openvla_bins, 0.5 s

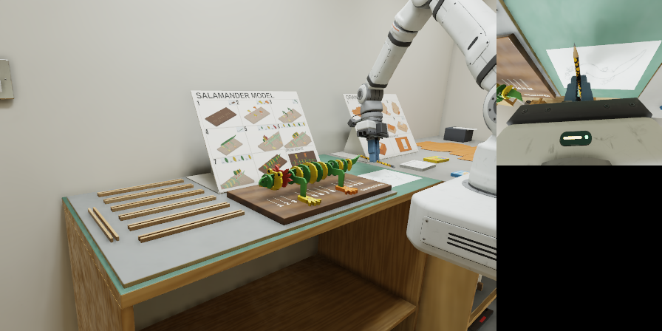R 421 -23 1089, 1 99 -14, 83 7 56, 6. Base. Camera 293, 2 -97 -24

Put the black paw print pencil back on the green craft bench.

119 133 126 160 71 112 9 128 128 128
